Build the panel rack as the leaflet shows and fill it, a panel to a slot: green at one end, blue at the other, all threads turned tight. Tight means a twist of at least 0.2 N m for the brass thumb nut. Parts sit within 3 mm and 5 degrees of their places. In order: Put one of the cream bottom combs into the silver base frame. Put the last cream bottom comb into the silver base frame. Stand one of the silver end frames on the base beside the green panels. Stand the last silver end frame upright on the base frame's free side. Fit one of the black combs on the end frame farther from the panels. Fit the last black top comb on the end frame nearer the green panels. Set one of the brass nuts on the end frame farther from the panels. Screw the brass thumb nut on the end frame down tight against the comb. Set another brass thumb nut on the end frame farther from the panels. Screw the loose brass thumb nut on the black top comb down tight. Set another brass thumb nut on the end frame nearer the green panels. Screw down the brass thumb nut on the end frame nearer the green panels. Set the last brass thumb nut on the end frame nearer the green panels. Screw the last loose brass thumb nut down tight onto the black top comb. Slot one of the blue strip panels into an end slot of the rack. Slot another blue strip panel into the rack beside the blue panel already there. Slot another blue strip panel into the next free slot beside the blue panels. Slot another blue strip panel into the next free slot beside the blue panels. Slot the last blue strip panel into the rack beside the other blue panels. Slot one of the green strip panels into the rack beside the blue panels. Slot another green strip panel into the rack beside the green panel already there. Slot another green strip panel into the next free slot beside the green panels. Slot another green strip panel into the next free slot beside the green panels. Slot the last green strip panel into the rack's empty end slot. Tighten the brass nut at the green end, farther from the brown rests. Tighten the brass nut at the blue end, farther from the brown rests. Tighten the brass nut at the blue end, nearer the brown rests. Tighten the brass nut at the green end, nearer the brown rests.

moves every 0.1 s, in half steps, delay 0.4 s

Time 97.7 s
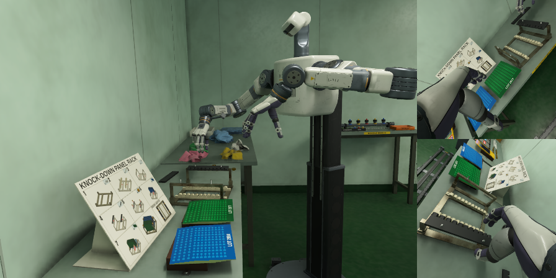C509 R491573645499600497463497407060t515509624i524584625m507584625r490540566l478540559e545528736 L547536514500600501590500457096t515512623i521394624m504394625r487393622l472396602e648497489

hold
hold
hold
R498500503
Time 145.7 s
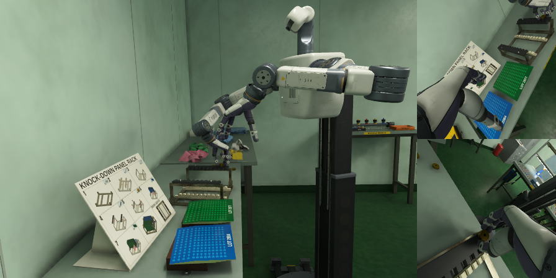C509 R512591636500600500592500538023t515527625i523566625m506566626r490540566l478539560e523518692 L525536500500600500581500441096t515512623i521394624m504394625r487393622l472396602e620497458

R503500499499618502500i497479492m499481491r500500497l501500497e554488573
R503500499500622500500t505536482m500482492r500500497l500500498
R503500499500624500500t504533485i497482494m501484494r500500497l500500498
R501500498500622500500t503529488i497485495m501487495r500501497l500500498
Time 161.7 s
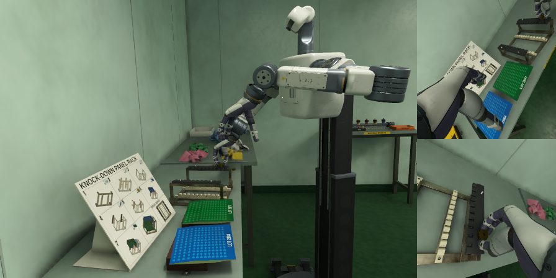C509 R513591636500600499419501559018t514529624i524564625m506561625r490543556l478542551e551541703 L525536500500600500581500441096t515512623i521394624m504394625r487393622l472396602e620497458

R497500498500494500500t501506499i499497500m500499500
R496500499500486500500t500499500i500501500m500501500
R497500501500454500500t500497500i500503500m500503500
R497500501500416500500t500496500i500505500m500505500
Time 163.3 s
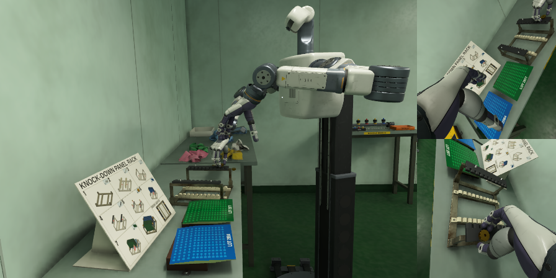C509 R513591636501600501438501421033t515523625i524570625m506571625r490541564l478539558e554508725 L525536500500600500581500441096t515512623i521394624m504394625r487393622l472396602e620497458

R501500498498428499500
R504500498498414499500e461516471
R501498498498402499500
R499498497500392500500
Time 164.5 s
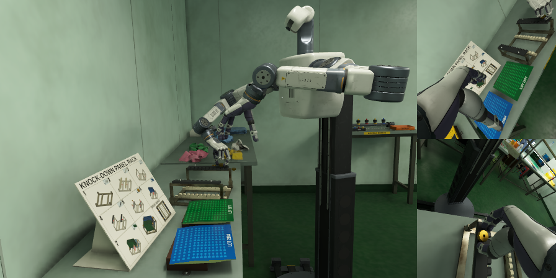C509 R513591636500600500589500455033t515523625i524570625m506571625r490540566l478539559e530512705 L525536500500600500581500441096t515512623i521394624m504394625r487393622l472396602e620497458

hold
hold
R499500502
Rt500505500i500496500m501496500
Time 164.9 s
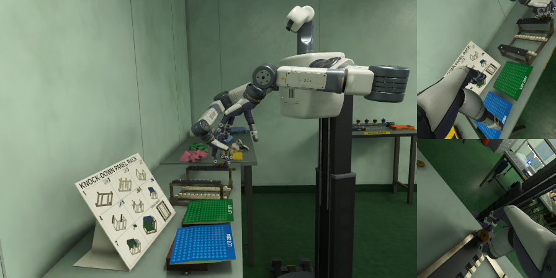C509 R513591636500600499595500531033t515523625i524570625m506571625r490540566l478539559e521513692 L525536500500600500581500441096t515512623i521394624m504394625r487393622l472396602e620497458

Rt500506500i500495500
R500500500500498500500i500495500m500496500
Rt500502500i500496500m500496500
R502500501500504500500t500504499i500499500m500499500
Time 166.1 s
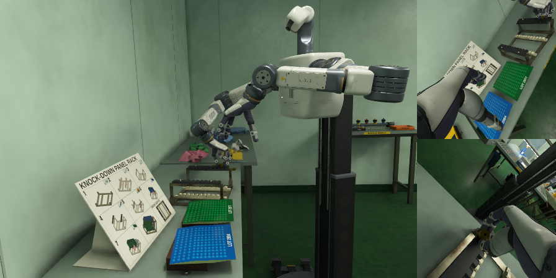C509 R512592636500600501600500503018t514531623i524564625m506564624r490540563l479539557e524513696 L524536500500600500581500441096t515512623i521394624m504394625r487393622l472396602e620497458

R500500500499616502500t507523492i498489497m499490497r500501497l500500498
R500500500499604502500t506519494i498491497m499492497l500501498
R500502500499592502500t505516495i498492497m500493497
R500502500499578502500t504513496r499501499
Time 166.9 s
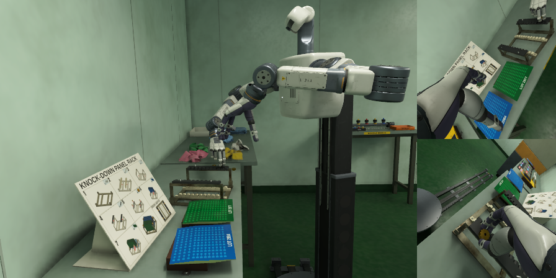C509 R512592636501600501503501400019t515531624i524564625m506565624r491541557l479541552e546506721 L525536500500600500581501441096t515512623i521394624m504394625r487393622l472396602e620497458

R500500500500564500500
R499500502500574500500t506531487i498483494m500486494
R497500501500584500500t505527490i498485495m500487495
R496500499502600501500t505524491i498487496m500489496
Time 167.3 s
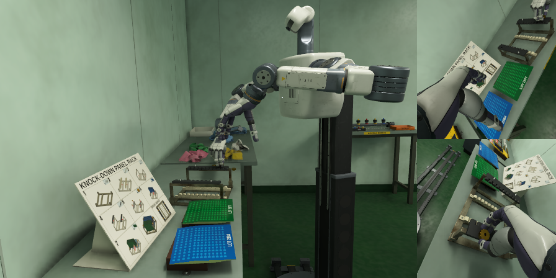C509 R513592636501600500460500409018t514531624i524564625m506564624r490542556l478542551e551505724 L525536500500600500581500441096t515512623i521394624m504394625r487393622l472396602e620497458

R496500499501614503500t504521493i498489497m500491497
R497500501501622503500t503518494i499490497m500493497
R497502501502624501500t502516495i499491498m500494498
R497502501503624499500t502515496i499492498m500495498e478612405
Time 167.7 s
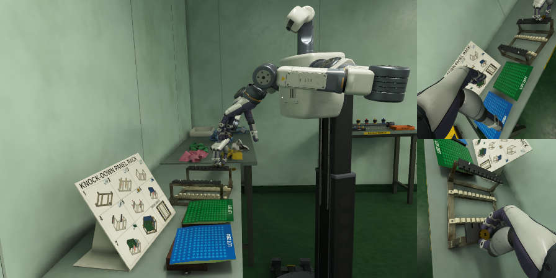C509 R513592636501600500421501438018t515531624i524564625m506564624r490543556l478542551e555510725 L525536500500600500581500441096t515512623i521394624m504394625r487393622l472396602e620497458

R497500501503610499500t502515496i498493498
R497500501503568499500t503515496e483552440
R500500500503526499500t503514496i499494498m500496499
R499500502
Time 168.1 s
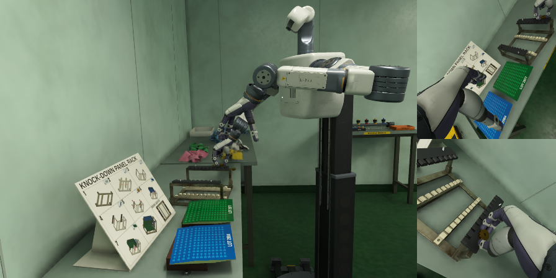C509 R513592636500600499401500515018t515530624i524563625m506563624r490543556l478542551e554530714 L525536500500600500581500441096t515512623i521394624m504394625r487393622l472396602e620497458

Ri499494498
Rt504515496m500495498
Rt503513496
R498502499500494500500t501506499i499498499m500498499
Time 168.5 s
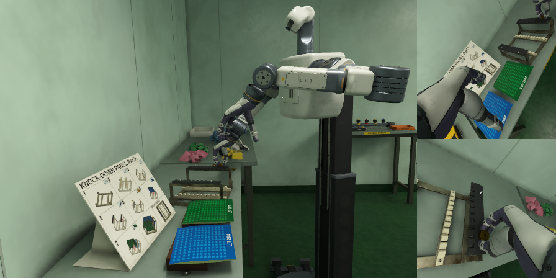C509 R513591636499600499421500561019t514529624i524563625m506564625r490543556l478542551e551542702 L525536500500600500581500441096t515512623i521394624m504394625r487393622l472396602e620497458

R498500499500486500500t500499500i500501500m500501500
R499500502500452500500t500497500i500503500m500503500
R499500502501410498500t500496500i501505500m500505500
R499500502501382498500t500495499i500506500m500507500r500498503l500500502
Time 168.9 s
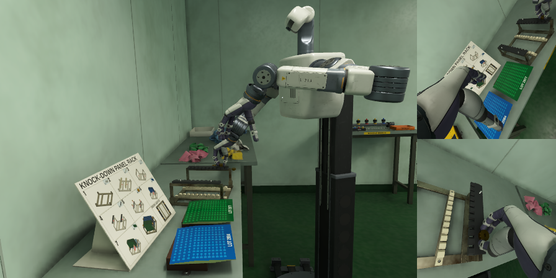C509 R513591636499600500421500561019t514529624i524563625m506564625r490543556l478542551e551542702 L525536500500600500581500441096t515512623i521394624m504394625r487393622l472396602e620497458

R502498501498374499500m500504500r500497504l500499503e516380583
R503498499498376499500t501498500r500498507l501498506
R503498499498382499500l500499503
R501498498498396499500t500501500r500500504
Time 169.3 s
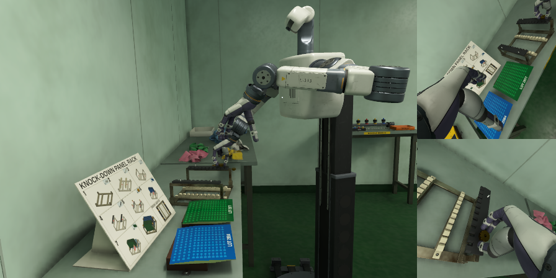C509 R512592636500600500406500534026t514525625i524566625m506567625r490543556l478542551e552535709 L525536500500600501581500441096t515512623i521394624m504394625r487393622l472396602e620497458

R500498500497412501500t500501500l500500502
R500498500497422501500r500500502l500500502
R499498502498432499500r500500502
R497498501498436499500l500500502e471472492
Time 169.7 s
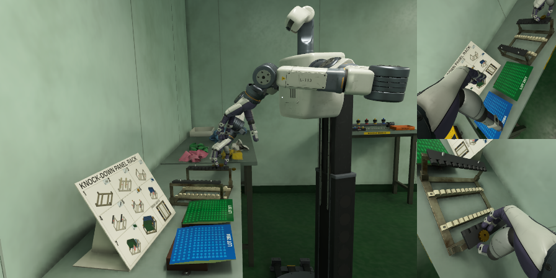C509 R513592636501600501413501452034t515522624i524571625m506571625r490540563l479540556e554514723 L525536501500600500581500441096t515512623i521394624m504394625r487393622l472396602e620497458

R497500501498440499500
R498500499498440499500
R501502498500434500500l501499501
R501500498500426500500
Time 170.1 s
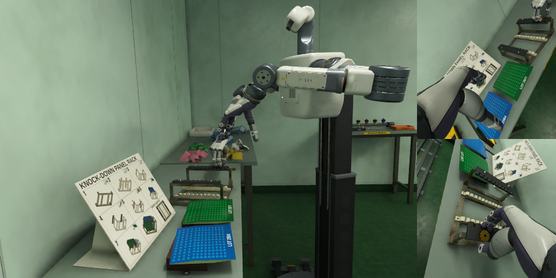C509 R513591636500600501451501413033t515523624i524571625m506571625r490540565l478540558e553506725 L525536500500600500581500441096t515512623i521394624m504394625r487393622l472396602e620497458

R503500499498410499500
R501498498498390499500
R499500497498378499500e432526437
R499500497500374500500
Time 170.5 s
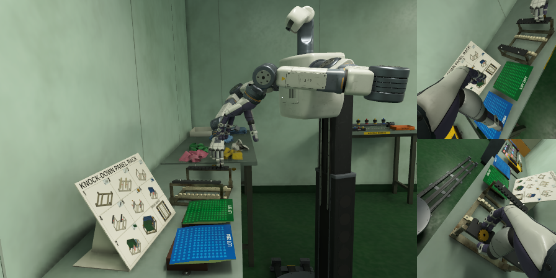C509 R512591636500600501492501400033t515523624i524571625m506571625r490540566l478540559e547504722 L525536500500600500581500441096t515512623i521394624m504394625r487393622l472396602e620497458

R501502498500374500500
R502502501500376500500e436514420
R501502503501412498500
R499500502503458499500
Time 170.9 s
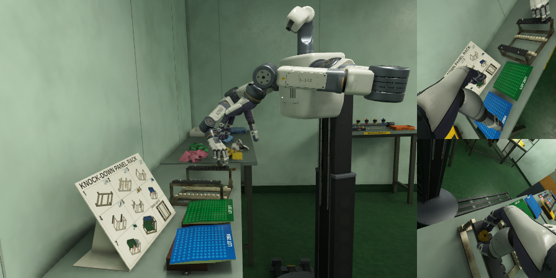C509 R513591636500600500559500419033t515523624i524571625m506571625r490540566l479539560e537509713 L525536501500600500581500441096t515512623i521394624m504394625r487393622l472396602e620497458

hold
hold
hold
Rt500504500i500496500m500496500
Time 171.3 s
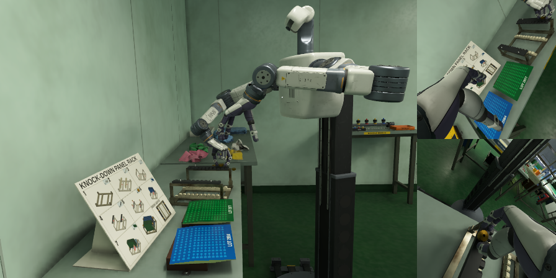C509 R513591636500600499599500484033t515523624i524571625m506571625r490540566l479539560e525511699 L525536500500600500581500441096t515512623i521394624m504394625r487393622l472396602e620497458

hold
Rt500504500i500496500m500496500
R499502502499504502500t500504500i500496500m500496500
R499500502499526502500t500501500i500496500
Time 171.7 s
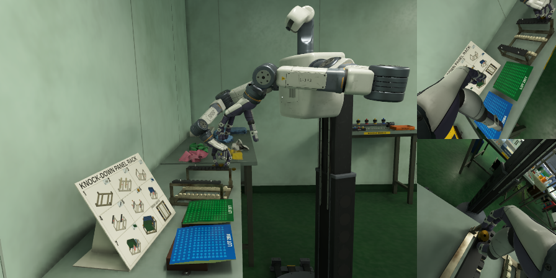C509 R513592636500600500599500489033t515523624i524571625m506571625r490540566l479539560e525512698 L525536501500600500581500441096t515512623i521394624m504394625r487393622l472396602e620497458

R502500501500552500500t500504499i499499500m501500500
R502500501500580500500t502520494i498492497m500493497r500500498l500500498
R500500500500598500500t504535485i498485494m499485493r500500497e549486563
R500500500500608500500t507541479i497480492m499482491r500500497l501500497
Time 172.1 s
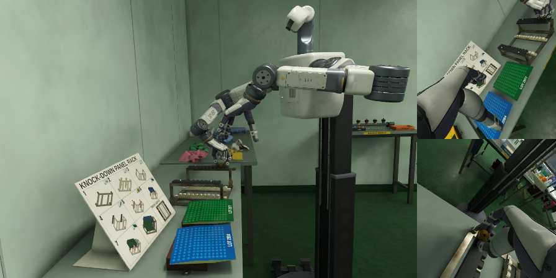C509 R513592636500600500599500488024t515527624i524566625m506566625r490540566l479539560e525512698 L525536500500600500581500441096t515512623i521394624m504394625r487393622l472396602e620497458

R502500501500610500500r500500497
R502498501500608500500t507539480i497479492m500480491r500500497l501501497
R500498500499604502500t506537481m499481491r500500497
R501498498497586501500t506534484i497482493m499483493r500500497l500500498e541474535
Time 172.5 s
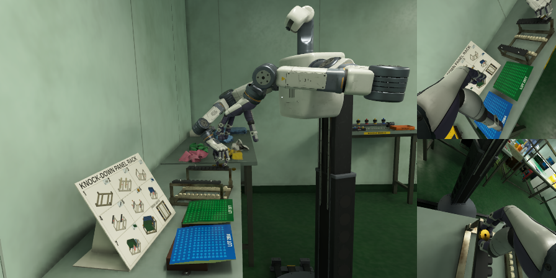C509 R512592636500600501582501443018t514530624i524564625m506564624r490540564l479539558e532511707 L525536500500600500581500441096t515512623i521394624m504394625r487393622l472396602e620497458

R500500500499568502500t506528488i497486495m499486494r500500497l500500498
R498500499499556502500t506522492i497489497m500489496l500500498
R497500501500552500500t506518494i498491497m499490496r500501498l500501498
R499500502500550500500t506515495i498492497m499491497
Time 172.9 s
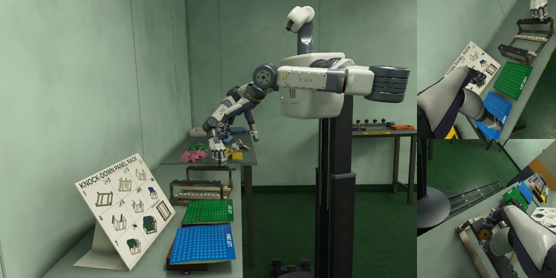C509 R512592636500600501522501402017t514532623i525563625m507564624r490540561l479540555e543506719 L525536500500600500581500441096t515512623i521394624m504394625r487393622l472396602e620497458

R497500501500546500500t506513496i498493497m500492497r499501499l500501499
R497500501500530500500t506515496i498492498m500491497r499501499l500501499
R497498501500514500500t507522492i497490497m499488495
Rt508530488i497485495m499486494r500501499
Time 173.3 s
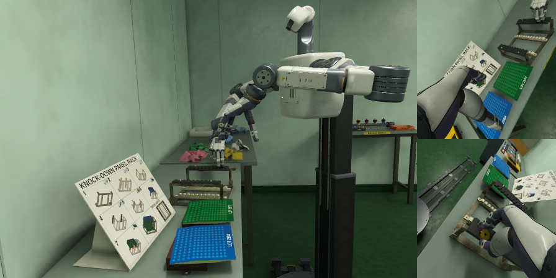C509 R513592636500600500480501402018t513531623i524564625m506565625r491540558l479540553e548503723 L525536500500600500581500441096t515512623i521394624m504394625r487393622l472396602e620497458

R500500500500502500500t508529489m499488495r500502499
Ri497484495m500488495
Rt508528489
Rt508523492i498486496m500491496
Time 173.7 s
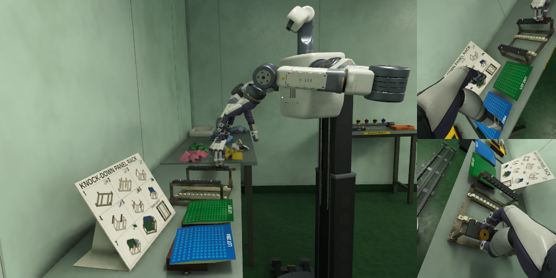C509 R512592636500600500460500409018t513530624i524564625m506563624r490542557l478541551e550504724 L525536500500600500581500441096t515512623i521394624m504394625r487393622l472396602e620497458

Rt503511497i499494498m500496498
Rt500499500i500500499m499500500
Rt500498500i500503500m499502500
Rt500496500i500504500m500504500
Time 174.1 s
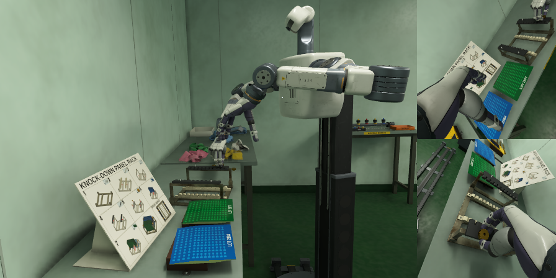C509 R512592636500600500459500409017t513531624i524564625m506562624r490543556l478541551e550504724 L525536500500600500581500441096t515512623i521394624m504394625r487393622l472396602e620497458

Rt501494500i500506500m500507500r500499502l500499502
Rt502494500i500504500r500498506l500498505
Rt502497500i500502500m501503501r500499504l500499504
Rr500497504
Rr500498504l501500502
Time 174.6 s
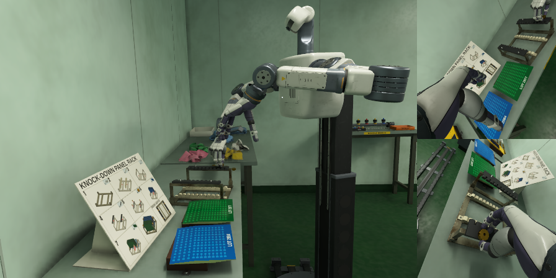C509 R512592636500600500459500409023t513528624i524567625m505565624r490543556l478541551e551504724 L525536500500600500581500441096t515512623i521394624m504394625r487393622l472396602e620497458

hold
R500498500500488500500l500500502
R500498500500470500500r500501502l500500502
R500498500500456500500
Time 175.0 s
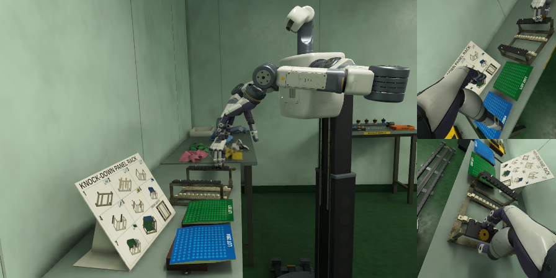C509 R512592636500600500459500409033t515523624i524571625m506571625r490541561l478540555e551504724 L525536500500600500581500441096t515512623i521394624m504394625r487393622l472396602e620497458

R498498499500450500500
R498500499500440500500l501500501
R501502498500432500500
R501500498498446499500l500499501
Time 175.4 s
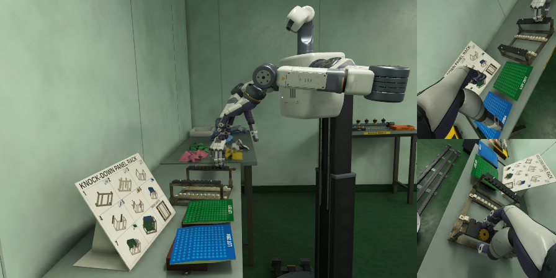C509 R513591636500600500467501406033t515523624i524571625m507570625r490540565l478540558e550503724 L525536500500600500581500441096t515512623i521394624m504394625r487393622l472396602e620497458

R501500498498474499500
hold
hold
R501500498500500500500t500501500i500498500m500497500
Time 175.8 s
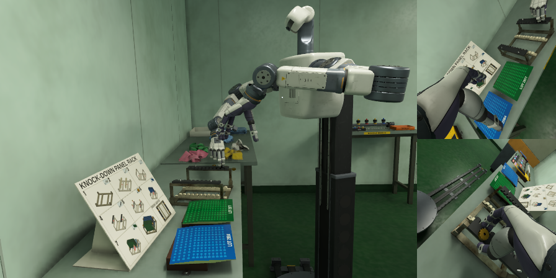C509 R512592636500600501506501400033t515523624i524571625m507570625r490540566l479540559e545504721 L525536500500600500581500441096t515512623i521394624m504394625r487393622l472396602e620497458

Rt500511500i500489500m500495500
Rm500495500
Rt500503500i499495500m500495500
Rt501497500i499500500m500495500
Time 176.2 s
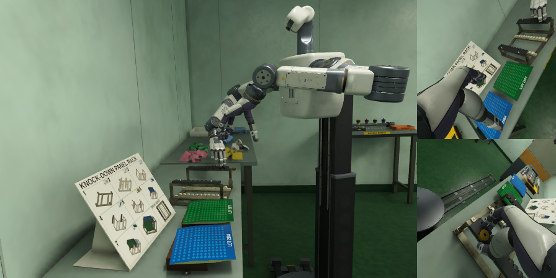C509 R513592636501600500518500402033t515523624i524571625m507570625r490540566l478539560e544505720 L525536500500600500581500441096t515512623i521394624m504394625r487393622l472396602e620497458

Rt501510497i499494498m499496498l501500499
Rt503529490i498486495m499490495r500500497l501501498
R500500500499504502500t504535486i497483494m499488494l501500497
R500500500500522500500i497483494m500487494r500500497l501500497
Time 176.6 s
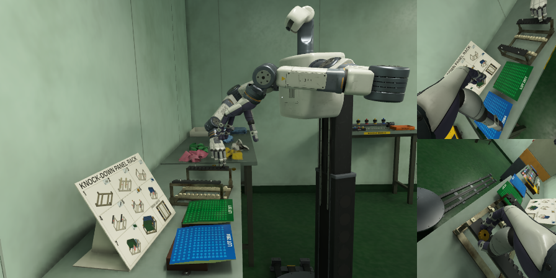C509 R513592636501600500518500402022t514528625i524564626m507565626r490540566l478539560e543505719 L525536500500600500581500441096t515512623i521394624m504394625r487393622l472396602e620497458

R501500503502542501500t503533486i497481493m500486493r500500497
R501500503502554501500t504534485i497480492m500485493r500500497l500500497
R501500503500554500500r500500497e517484514
R498500499497536501500t508534485i497482493r500500497l500500498
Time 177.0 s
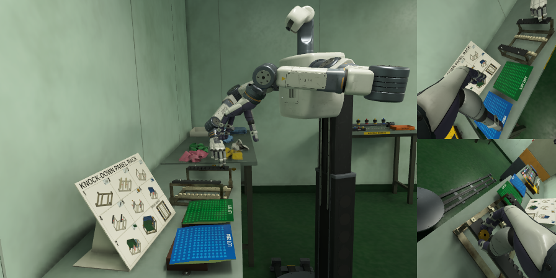C509 R513592636500600500517500401018t515530624i524563625m506563625r490540564l479539558e544505720 L525536500500600500581500441096t515512623i521394624m504394625r487393622l472396602e620497458

Rt511535484m498483492r500501497l500501498
R497500501500504500500t513537482i496482492m498482491
Ri495481492l500501498
Rt513536483r499501499l500501499
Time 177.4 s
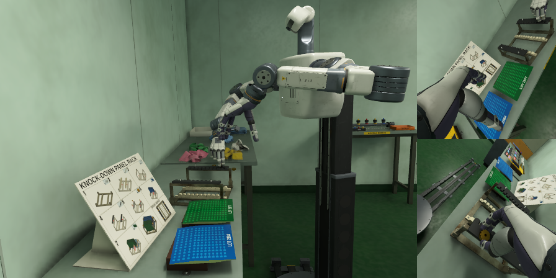C509 R513592636500600501485501401017t510531623i524561625m507564625r490540560l479539554e547503723 L525536500500600500581501441096t515512623i521394624m504394625r487393622l472396602e620497458

Ri496481493m499482492l500501499
Rt514535484m499483492r500501499l500501499
Rt514533485i497482493m500484493r500501499
Rt514532486m500485493
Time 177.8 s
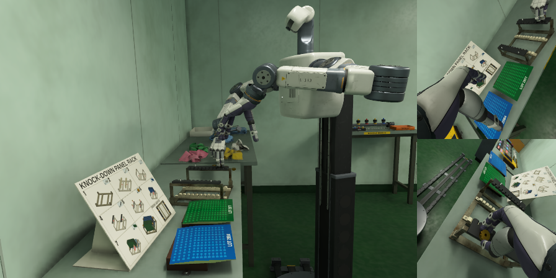C509 R513592636500600500478500402016t509531623i524561625m506564625r490541557l479540552e548502723 L525536500500600500581500441096t515512623i521394624m504394625r487393622l472396602e620497458

Rt513531486i498483493r500501499
Rt513530487
Rt512530488i497484494m500486494
R497500501500504500500
R497500501502520501500i496483493
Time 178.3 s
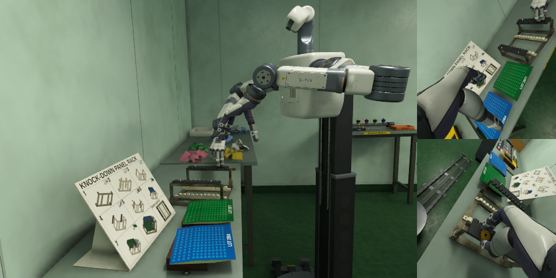C509 R513592636500600500479500402017t511531623i523562625m506564625r490542556l478541551e548502723 L525536500500600500581500441096t515512623i521394624m504394625r487393622l472396602e620497458

R499500502502538501500
R497500501500534500500
Rt512531487
R496500502500506500500t512532486
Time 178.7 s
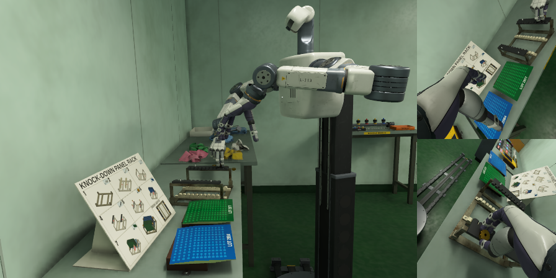C509 R513592636500600500477500403017t513531624i524562625m505564625r490543556l478541551e548502723 L525536500500600500581500441096t515512623i521394624m504394625r487393622l472396602e620497458

hold
Rt512533485i496482493m500485493
hold
Rt512534485
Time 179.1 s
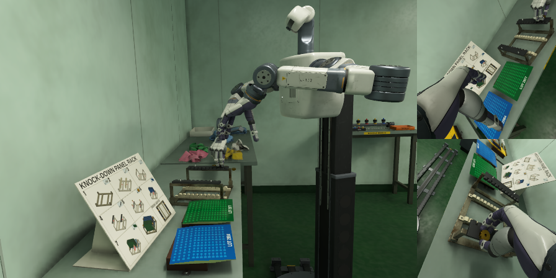C509 R513592636500600500461500408017t513530624i524561625m505564625r490543556l478541551e550503724 L525536500500600500581500441096t515512623i521394624m504394625r487393622l472396602e620497458

hold
hold
hold
hold
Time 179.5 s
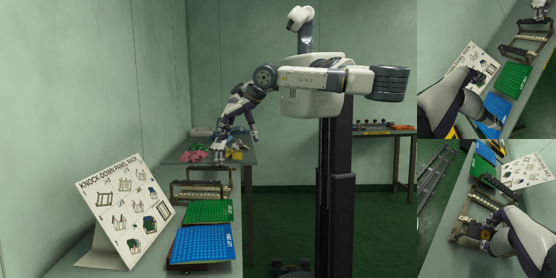C509 R513592636500600500461500408017t513530624i524562625m505564625r490543556l478541551e550503724 L525536500500600500581500441096t515512623i521394624m504394625r487393622l472396602e620497458

R496500502500516500500
R496500502500530500500
R496500502500526500500
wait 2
Rt514533485i497481492
hold
